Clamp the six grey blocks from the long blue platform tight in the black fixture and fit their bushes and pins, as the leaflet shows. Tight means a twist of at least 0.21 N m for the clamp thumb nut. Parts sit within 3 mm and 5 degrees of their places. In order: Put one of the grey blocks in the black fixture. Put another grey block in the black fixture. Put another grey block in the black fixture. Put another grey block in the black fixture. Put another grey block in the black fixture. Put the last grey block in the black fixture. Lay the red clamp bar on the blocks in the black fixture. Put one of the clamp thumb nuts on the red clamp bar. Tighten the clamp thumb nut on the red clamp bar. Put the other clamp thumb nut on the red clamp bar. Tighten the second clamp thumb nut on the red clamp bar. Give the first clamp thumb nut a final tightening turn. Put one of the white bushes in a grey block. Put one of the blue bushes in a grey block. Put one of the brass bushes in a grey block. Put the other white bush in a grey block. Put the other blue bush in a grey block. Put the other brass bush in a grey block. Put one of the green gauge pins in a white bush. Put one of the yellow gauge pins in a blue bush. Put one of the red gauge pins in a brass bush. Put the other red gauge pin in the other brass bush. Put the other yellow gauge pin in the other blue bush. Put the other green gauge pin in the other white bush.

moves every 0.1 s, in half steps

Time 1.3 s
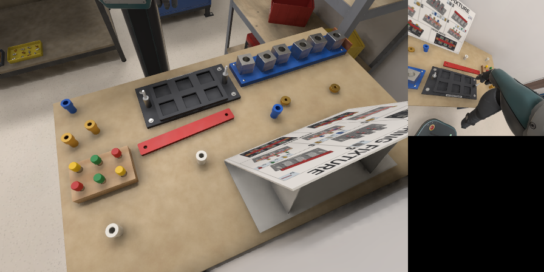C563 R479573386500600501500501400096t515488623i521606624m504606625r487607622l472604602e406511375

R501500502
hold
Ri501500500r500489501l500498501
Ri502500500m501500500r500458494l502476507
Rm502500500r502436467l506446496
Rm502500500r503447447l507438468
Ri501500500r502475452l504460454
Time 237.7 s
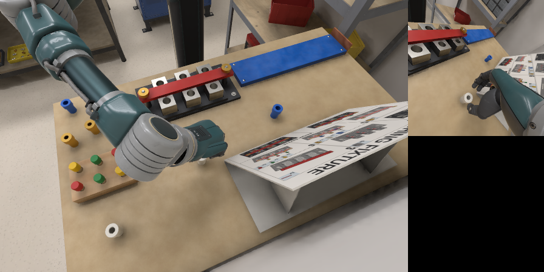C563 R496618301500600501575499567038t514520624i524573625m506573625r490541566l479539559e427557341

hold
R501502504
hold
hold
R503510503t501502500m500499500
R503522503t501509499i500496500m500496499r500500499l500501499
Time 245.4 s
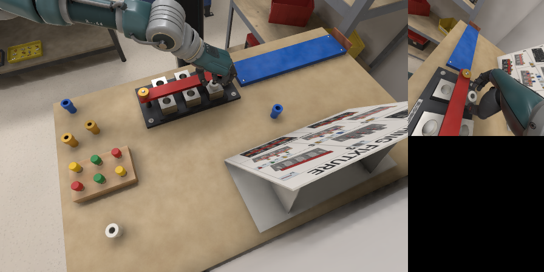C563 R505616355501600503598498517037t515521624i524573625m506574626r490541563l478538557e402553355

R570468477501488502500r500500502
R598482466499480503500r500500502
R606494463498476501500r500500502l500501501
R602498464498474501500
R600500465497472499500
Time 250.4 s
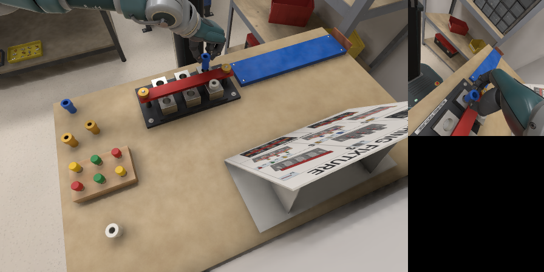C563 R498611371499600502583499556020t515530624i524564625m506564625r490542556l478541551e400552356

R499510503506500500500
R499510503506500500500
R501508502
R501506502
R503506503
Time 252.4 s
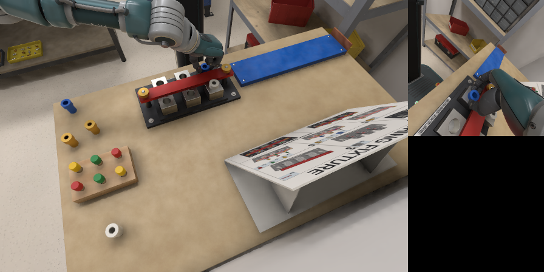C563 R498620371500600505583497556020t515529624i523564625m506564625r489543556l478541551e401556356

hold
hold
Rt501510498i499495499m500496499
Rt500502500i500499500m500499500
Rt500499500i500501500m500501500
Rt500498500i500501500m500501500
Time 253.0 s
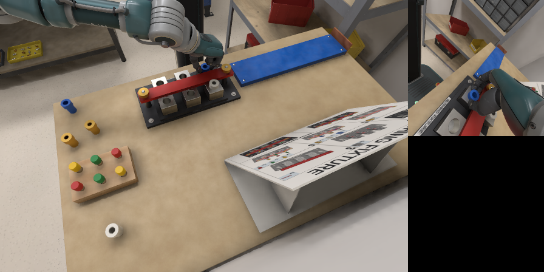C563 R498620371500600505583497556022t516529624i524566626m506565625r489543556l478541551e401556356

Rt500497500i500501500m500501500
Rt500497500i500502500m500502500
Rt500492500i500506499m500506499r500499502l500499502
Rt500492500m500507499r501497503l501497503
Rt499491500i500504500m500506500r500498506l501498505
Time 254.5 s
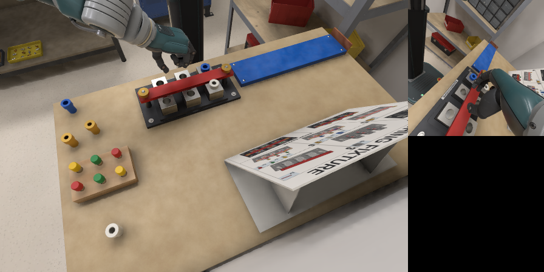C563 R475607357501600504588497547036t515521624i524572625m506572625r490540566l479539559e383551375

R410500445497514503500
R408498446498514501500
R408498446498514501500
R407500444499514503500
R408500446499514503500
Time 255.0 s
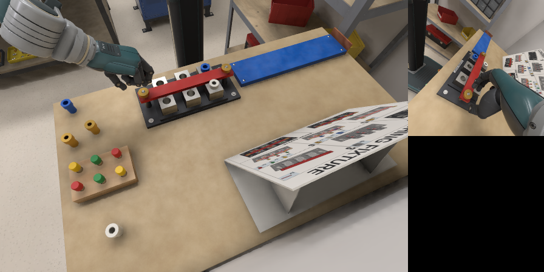C563 R450606342501600503593498536036t515521624i524572625m506572625r490540566l479539560e376549389

R408500446498514501500
R408504446496512501500
R411514449497512503500
R422532453499510503500
R436548463499508503500
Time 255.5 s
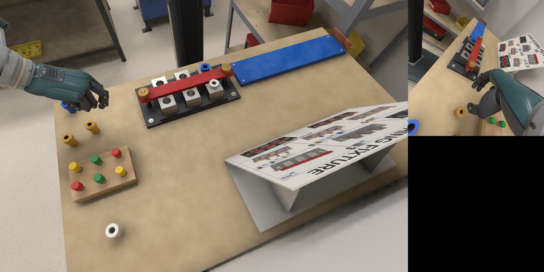C563 R428609328501600501597498525036t515521624i524572625m506572625r490540566l479539560e375549391

R463550478499506503500
R487540494498504501500
R498520501498502501500
hold
hold
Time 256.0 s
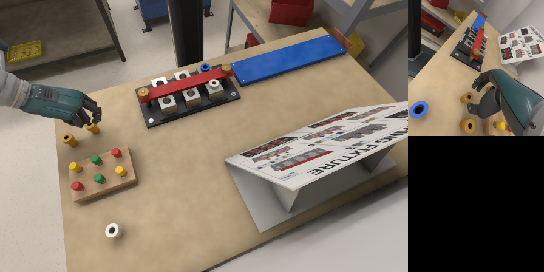C563 R420619323501600501598499521036t515521624i524572625m506572625r490540566l479539560e376549389

R503510503
R501524504
R501530504
R501528504
R501518504
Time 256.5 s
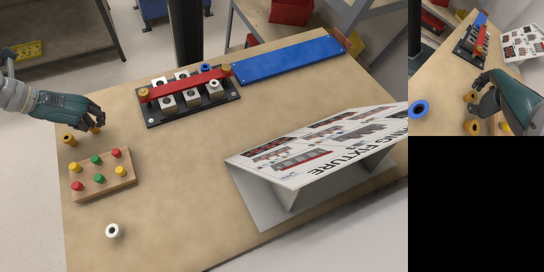C563 R420625323501600500598499521036t515521624i524572625m506572625r490540566l479539560e376550388

hold
hold
hold
Rt500505500i500495500m500494500
Rt500511500i500489500m500489500
Rt500509500i500492500m500492500
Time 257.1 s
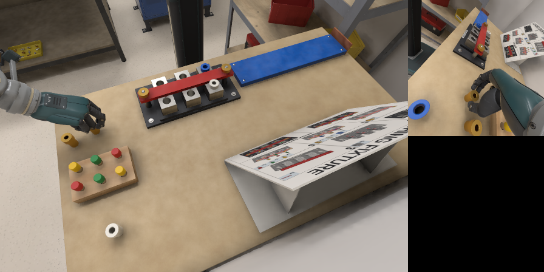C563 R420625324501600500598499521024t515527624i524566626m507566626r490540566l479539560e376550388

Rt500505499i499498499m500498499
Rt501510497i499497498m500496497r500500497l500500498
Rt501516495i499494498m499493496
R503486501r500500497l501500497
R503466503i499492498m499491497r500500497l501501497
R511440506t501514496
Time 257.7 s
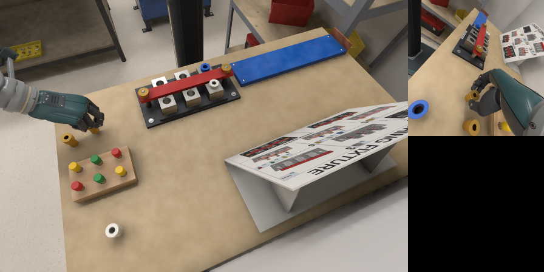C563 R421622323501600500598499521021t515529624i524565625m506566625r490540562l479539556e376550388

R522416513r500500497l500500498
R541414518500502500500t501515496r500500497l500500498
R566428526
R585450531r500501497l500501498
R596474535
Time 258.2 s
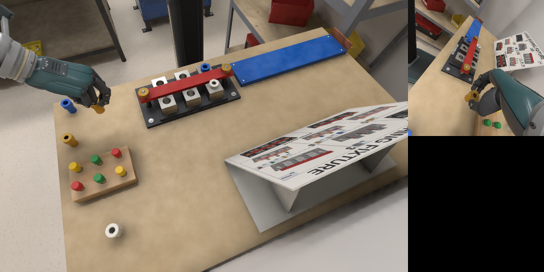C563 R431605328500600500598500520021t515529624i524565625m506565625r490540559l479540554e375548392

R599490538500502500500
R599496538r500501499l500501498
R601498538
R602498540
R602498540499502498500r499501499
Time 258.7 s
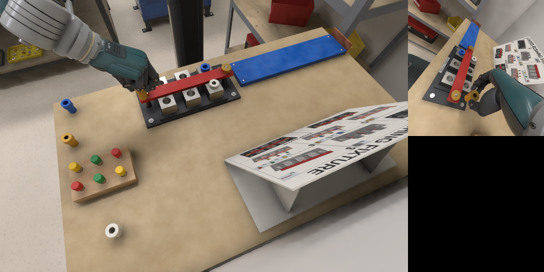C563 R458603337500600501598500519021t515529624i524565625m506565625r490542557l478541551e378550384

R602500540
R599506538e530508445
R594516536e536506443
R574524531500502500500
R547530520
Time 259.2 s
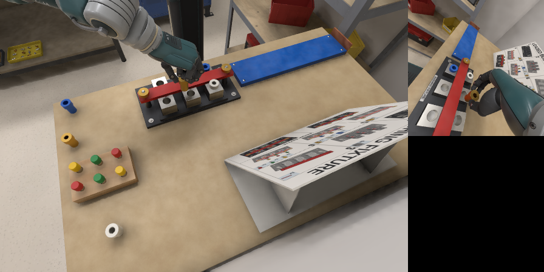C563 R484606347499600501598500518020t515529624i524565625m506565625r490543556l478541551e387552369

R520524512
R506512504499500498500
hold
hold
R501498504
R501500504
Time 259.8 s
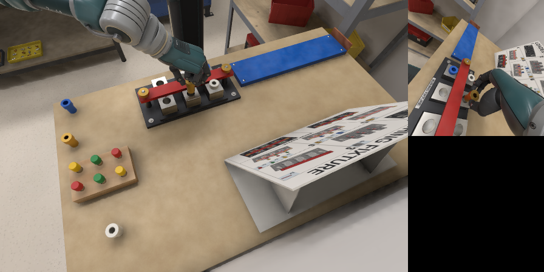C563 R488610349500600501598500518020t515529624i524565625m506565625r490543556l478541551e389554368

R499506503502500499500
R499510503503500501500
R499510503503500501500
R501506504
R501504504
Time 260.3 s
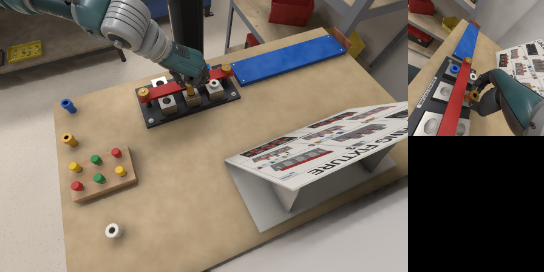C563 R488612349500600503598500518020t515529624i524565625m506565625r490543556l478541551e389554367

R503504503
R504506500
R503506501
R501506502
R500506504
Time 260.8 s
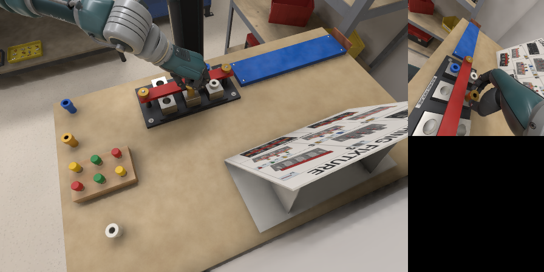C563 R488614348500600503598500518020t515529624i524565625m506565625r490543556l478541551e389555367

R500508504
R501508504
R501508502
R501508502
R501510502
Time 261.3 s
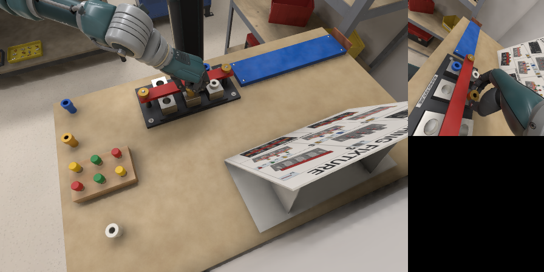C563 R488617349500600503598500518020t515529624i524565625m506565625r490543556l478541551e389555367

R503510503
R501508504
R501508502
R501508502
hold
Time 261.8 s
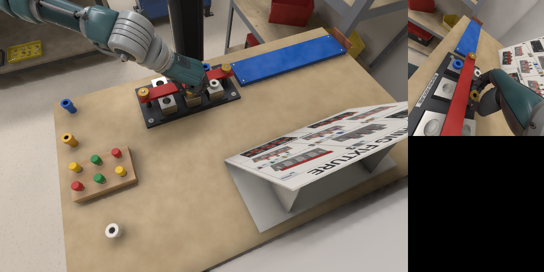C563 R488620349499600503598500518020t515529624i524565625m506565625r490543556l478541551e390556367

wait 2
R501500502t500508498i499496499m500496499
Rt500499500i500499500m500499500
Ri500501500m500501500
Rt500499500i500502500m500502500
Rt500499500i500503500m500502500
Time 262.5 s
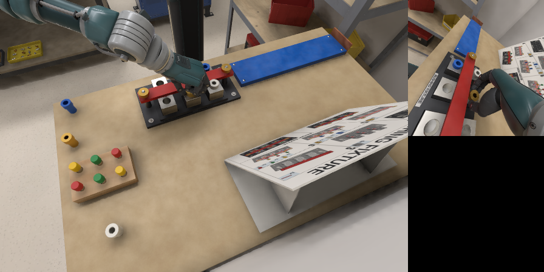C563 R488620349500600503598500518024t514527624i524566625m506566625r490543556l478541551e390556367

R501500504t500498500i500503500m500503500
Rt500494500i500505500m500505500r500500503l500500502
Rr500499504l500499503
Rm501503500r500498507l501498506
Rm501502500l500499504
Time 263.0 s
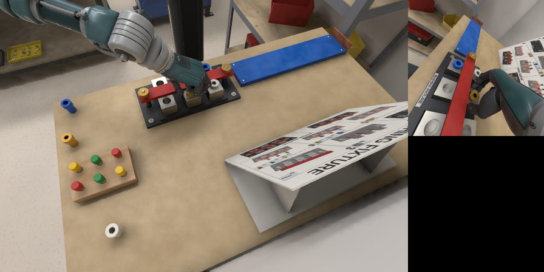C563 R488620349500600503598500518035t514522624i524572625m506571625r490541560l478540554e390556367

R501488502r500500504l500500502
R500468500t501500500r500500502l500500502
R493454481500506500500r500500502
R479450452500514500500
R469460426500520500500r500500502l501500502
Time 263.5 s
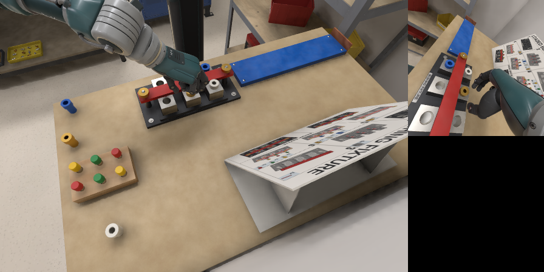C563 R485611343500600503599500513036t515521624i524572625m507573625r490541565l478540558e388554368

R462476414500524500500
R460490408498526501500
R462496408498530501500
R462498408498532501500
R462498408498532501500e505494491
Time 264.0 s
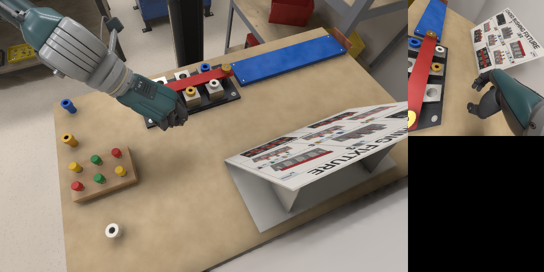C563 R474608316501600502599500484036t515521624i524572625m507573625r490541566l479540559e388554369

R460498408498532501500
R459498407498534501500
R460500408498534501500
R462498408498534501500
R460498408498534501500
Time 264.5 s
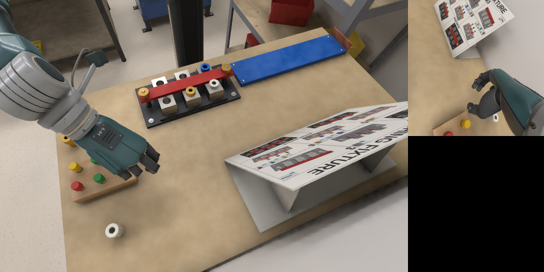C563 R464608292501600502590500457036t515521624i524572625m507573625r490541566l479540559e392553364

R460498408498532501500
R462500408498530501500
R462502408498530501500e538500466
R464514413497528503500
R467530421497524503500
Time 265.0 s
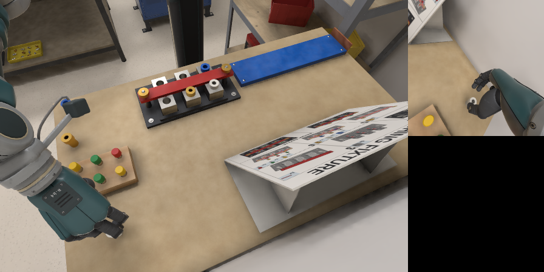C563 R452611264501600501573500432036t515521624i524572625m507573625r490541566l479540559e401554355

R475544443498518501500
R486542471498512501500
R496530491498506501500
hold
R501502504
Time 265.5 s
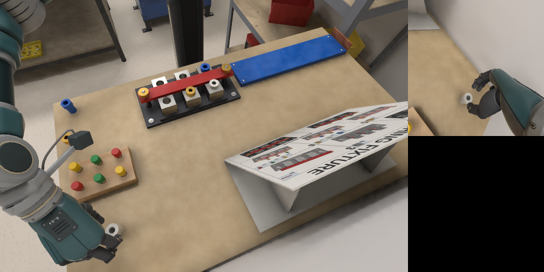C563 R449619257501600501567500426036t515521624i524572625m507573625r490541566l479540559e407558351

hold
hold
R502510506
R503522507498502501500
R503530507
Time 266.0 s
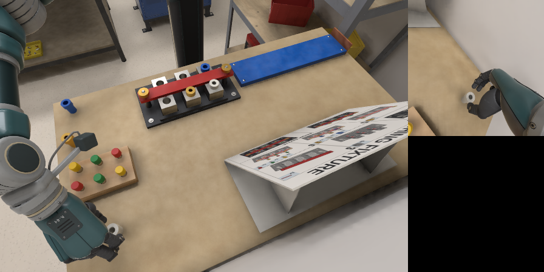C563 R449622258501600500567500426036t515521624i524572625m507573625r490541566l479540559e407559351

R500530506
R501518504
hold
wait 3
Rt500502500i500498500m500498500
Rt500508500i500493500m500492500
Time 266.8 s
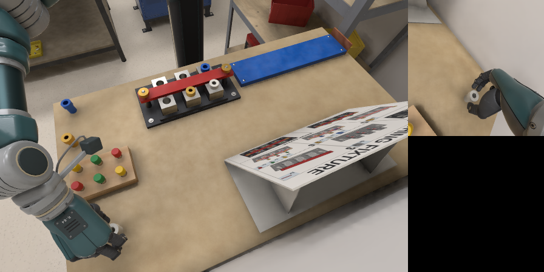C563 R449626258501600500567500426035t515522624i524572625m507572625r490541566l479540559e407561351

Rt500506500i500494500m500494500
Ri500499500m500498500r500500499
Rt500499500i500499500m500499500r500499500
Rt500498500i500496500m500495500
Ri500496500m500495500
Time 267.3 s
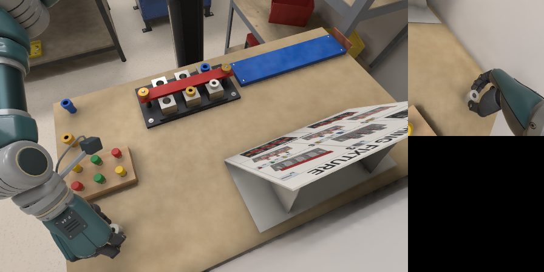C563 R449626258501600500567500426025t515526624i524566625m507566625r490540566l479540559e407561351

Ri500496500m500495500
Rt500505500i499500500m500499500
Rt501512498i499497499m500498499r500500498l500500498
R501494504r500500497
R502476506500496500500i500496498m499496497l501500497
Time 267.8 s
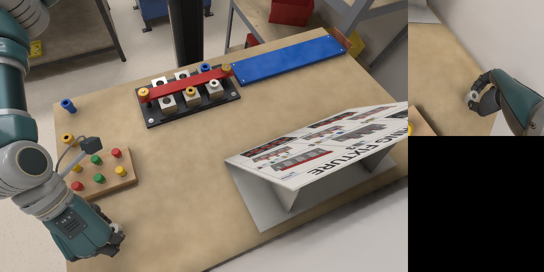C563 R449625258501600500567500426021t515528624i523564625m507564626r490540565l479540558e407561351

R503452507500492500500t500510497i499495498m499494497r500500497
R506424521500486500500t500511497i499493498m500493497r500500497l501501498e488472503
R513410538500478500500m500494498l500500498e478464511
R518418562500470500500t501512497r500500497l500500498
R526440582501466502500t501514496i499493498m500493498l500500498
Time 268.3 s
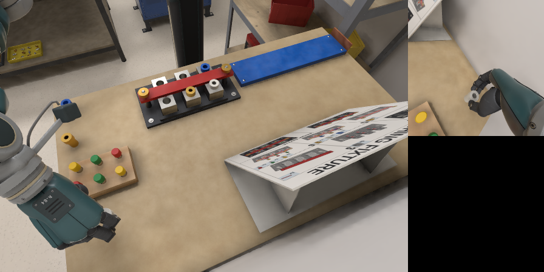C563 R451607266501600500578499438020t515528624i523563625m506563625r490540561l479540555e401554355

R530466598501464502500t502516496i499492498m500492498r500501497l500501498
R533486605502462499500m500492497r500501497l500501498
R534496607502460499500l500501498
R535500606502460499500r500501498l500501498
R536502608502458499500
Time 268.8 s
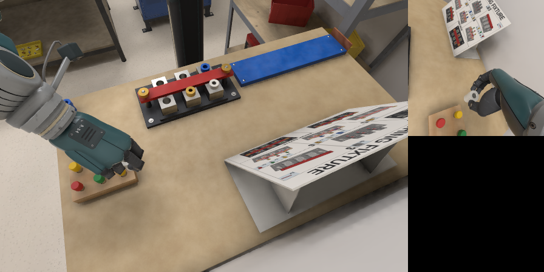C563 R458603290500600500594500465020t515528624i524563625m507563625r490540557l478541552e391553365

R536500608502456499500
R534500609502456499500i499492498r500502499
R534502609502458499500
R534502609503458501500e488492513
R535500606503458501500
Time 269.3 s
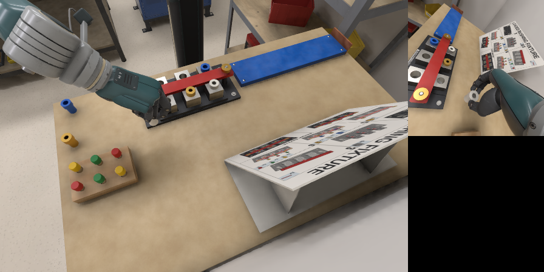C563 R468603321500600500600500508020t515528624i524563625m507563625r490543556l478542551e386552372

R535500606502458499500
R534502609502460499500
R534502609500464500500
R535504606500466500500
R534512603502470499500
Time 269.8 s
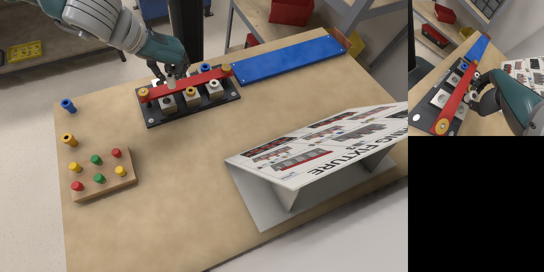C563 R476603347500600500592500539020t515528624i524563625m507563625r490543556l478542551e385552373

R530520593502474499500
R520528567502480499500
R513532538500486500500
R507522517
hold
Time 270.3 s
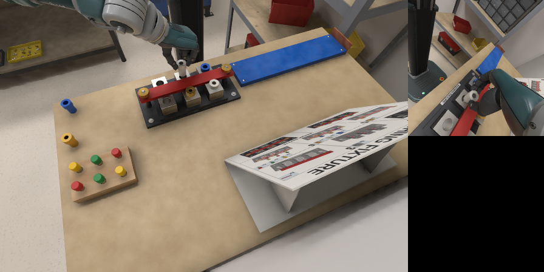C563 R482610364500600500583500556020t515528624i524563625m507563625r490543556l478542551e387554370

hold
hold
R501502502503500501500
R501506502
R501510502504500500500
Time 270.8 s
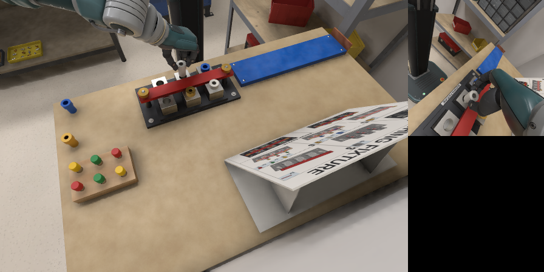C563 R481611364499600502583500556020t515528624i524563625m507563625r490543556l478542551e387555370

R501510504504500500500
R501508504t502517495
R503506503
R503506501
R503506501
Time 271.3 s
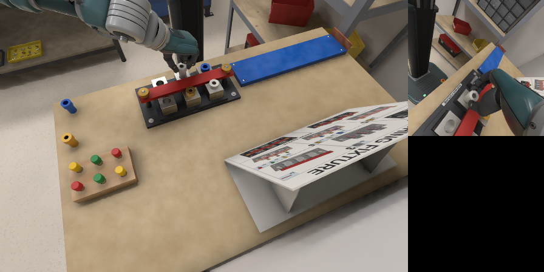C563 R481613365499600504583498556020t515528624i524563625m507563625r490543556l478542551e387555369

R503506503
R501506504
R501508502
R501508502
R501508502
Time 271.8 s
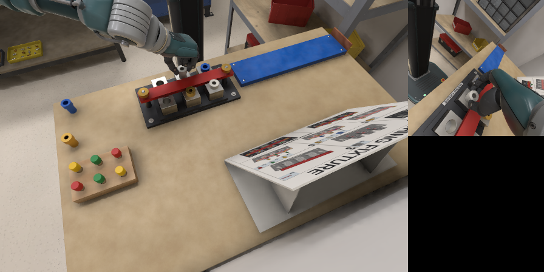C563 R482615365499600504583498556020t515528624i524563625m507563625r490543556l478542551e387556369

R501510504
R501510504
R501510502
R501510502
R501510504
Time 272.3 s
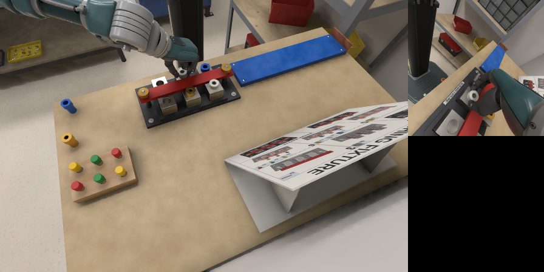C563 R481618364499600504583499556020t515528624i524563625m507563625r490543556l478542551e388557369

R501508504
R501508502
R501506502
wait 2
Rt501509498i499496499m500496499
Rt499500500i500499500m500499500
Rt500499500i500501500m500501500
Rt500498500i500502500m500502500
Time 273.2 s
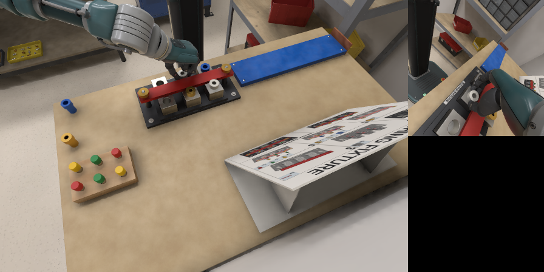C563 R482620365499600504583498556022t515526624i524564625m507564625r490543556l478542551e388557369

Rt500498500i500503500m500502500
Rt500498500i500503500m500503500
Rt500493500i500507500m500508500r500500503l500499503
Rt500493500m500509500r500499504
Rt500495500m500509500r500498507l501498506
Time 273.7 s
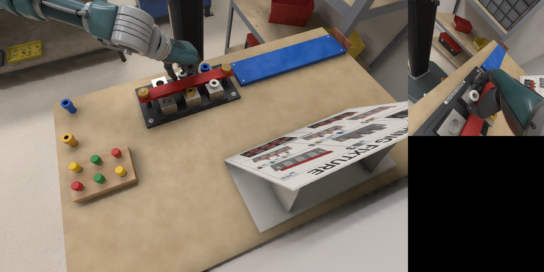C563 R481620364499600504583498556037t515520624i524571625m507573625r490542559l478541553e388557369

Rt501500500i499503500m500503500l500499503
R501486504t500502500m500499500r499500504l500500503e498486501
R501464502r500500502l500500502e495482504
R476456494498502501500i500499500r500500502
R436468484498506501500
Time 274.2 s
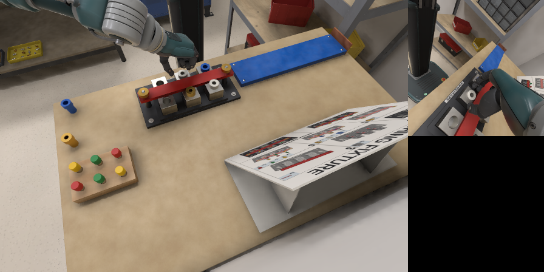C563 R478613363499600503583499556036t515521624i523573625m507573625r490541565l478540558e386554371

R405480477500510500500r500500502l501500501
R393492473500512500500r500499501
R394498471500514500500
R395500473499514503500l500499501
R395498473499516503500
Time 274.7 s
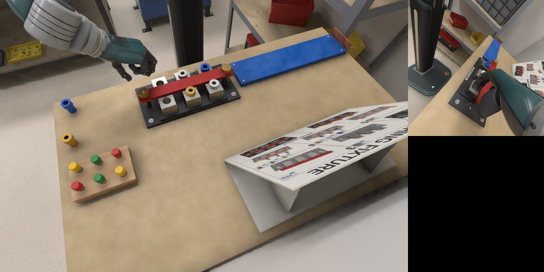C563 R452612356500600503589499546036t515521624i524572625m507573625r490540566l479540559e374548394

R395498473498516501500
R395500473498516501500
R395500473498516501500e490494547
R395500473498516501500e494500535
R395500473498516501500
